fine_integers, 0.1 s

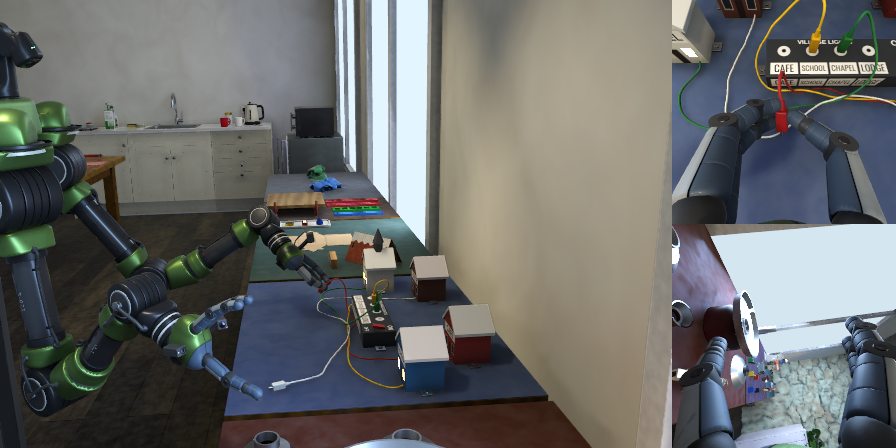R 456 -595 222, 70 -70 12, -8 8 99, 126, tips 0 -75 146, 12 74 147, -12 74 147. L 730 41 85, 69 -14 -71, -26 -96 -6, 6, tips 0 10 145, 12 -11 146, -12 -14 147. Camera 369 -1472 622, 25 94 -23, 96 -26 -2
45554,-59504,22181,13730,5680,6416,12610,0,-7486,14558,1152,7368,14672,-1152,7368,14672,73035,4126,8490,28366,-4093,11765,578,0,1050,14453,1152,-1125,14620,-1152,-1352,14698

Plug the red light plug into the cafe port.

45574,-59512,22165,13724,5678,6418,12610,0,-7483,14560,1151,7360,14675,-1151,7360,14675,76136,3359,8787,26842,-3773,14907,0,0,-1125,13236,1152,556,13843,-1151,598,13867
